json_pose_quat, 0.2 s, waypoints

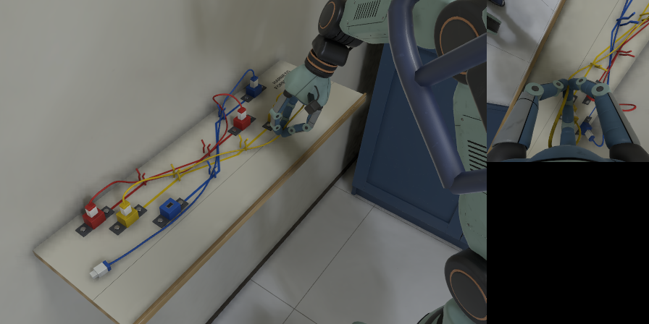R 426 -147 45, 27 32 -91, 96 -5 26, 0, tips 0 -6 145, 6 4 145, -5 3 144. Base. Camera 65 558 728, 39 -60 -70, -84 -55 0
{"arm": {"position": [0.426, -0.147, 0.045], "rotation": [0.019, -0.693, -0.689, -0.211], "gripper": 0.000, "thumb": [0.000, -0.006, 0.145], "index": [0.006, 0.004, 0.145], "middle": [-0.005, 0.003, 0.144]}, "base": [0.000, 0.000, 0.000]}

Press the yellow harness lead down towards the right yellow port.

{"arm": {"position": [0.422, -0.150, 0.027], "rotation": [0.021, -0.711, -0.651, -0.266], "thumb": [0.000, 0.004, 0.139], "index": [-0.007, -0.004, 0.136], "middle": [0.007, -0.004, 0.136]}}
